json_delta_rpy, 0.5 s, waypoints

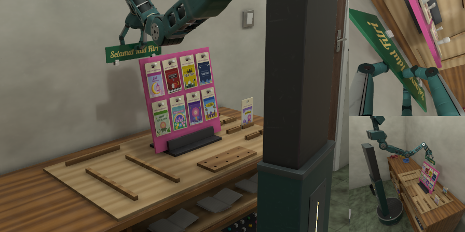R 649 -298 410, 22 -5 -97, -28 95 -11, 33, tips 0 -37 153, -1 -1 138, -31 18 153. Base. Camera -477 972 676, 57 -76 -30, -81 -59 -4

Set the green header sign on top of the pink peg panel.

{"arm": {"position": {"x": -72.4, "y": -100.2, "z": 57.2}, "rotation": {"roll": 0.1, "pitch": 0.8, "yaw": 0.0}, "grip": 0.25, "thumb": {"thumb_x": 0.0, "thumb_y": 1.7, "thumb_z": -0.6}, "index": {"index_x": -11.0, "index_y": -6.0, "index_z": -10.0}, "middle": {"middle_x": 2.9, "middle_y": -2.0, "middle_z": -0.8}}}
